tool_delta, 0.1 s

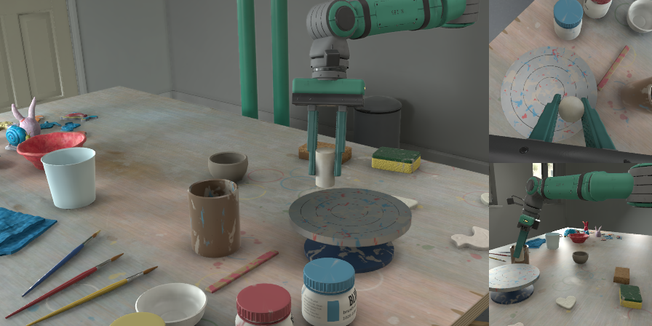R 132 426 1097, -8 94 -34, -97 0 24, 35. Camera 581, -1 35 94, 100 4 0

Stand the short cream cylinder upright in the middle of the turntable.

R512466515502501495494
